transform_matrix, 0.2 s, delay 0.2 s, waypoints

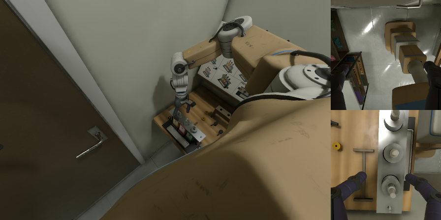R 293 -367 998, -24 1 -97, 0 100 1, 67, tips 0 -42 146, 0 42 147. L 332 230 1363, -18 0 -98, 0 -100 0, 126, tips 0 75 146, 0 -74 147. Base. Head -40 55. Camera 71 -48 1585, 44 -37 -82, -64 -77 0
right matrix: -0.971 0.002 -0.238 0.293 0.000 1.000 0.006 -0.367 0.238 0.006 -0.971 0.998; gripper: 0.067; thumb: 0.000 -0.042 0.146; index: 0.000 0.042 0.147
left matrix: 0.983 0.001 -0.181 0.332 0.001 -1.000 0.001 0.230 -0.181 -0.001 -0.983 1.363; gripper: 0.126; thumb: 0.000 0.075 0.146; index: 0.000 -0.074 0.147
base: 0.000 0.000 0.000
head: -0.697 0.959

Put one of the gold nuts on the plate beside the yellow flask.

right matrix: -0.972 0.002 -0.237 0.293 -0.001 1.000 0.009 -0.366 0.237 0.009 -0.972 0.999; gripper: 0.068; index: 0.000 0.041 0.146
left matrix: 0.984 0.000 -0.181 0.333 0.000 -1.000 0.001 0.230 -0.181 -0.001 -0.984 1.364
